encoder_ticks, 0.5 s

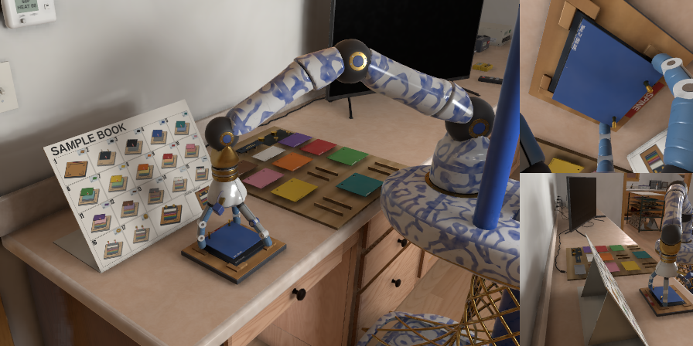R joints -43 58 18 65 -14 62 59, 407 473 805, -6 0 -100, 100 2 -6, 142, tips 0 -112 126, 63 31 149, -60 32 149. Torso joints 479. Base. Camera -313 1235 1492, 57 -69 -45, -77 -64 1
1555,2708,2250,2782,1889,2752,2717,142,0,-112,126,63,31,149,-60,32,149,479,0,0,2048

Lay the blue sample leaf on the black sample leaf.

1554,2712,2249,2783,1889,2746,2717,135,0,-112,127,46,29,151,-40,28,151,479,0,0,2048
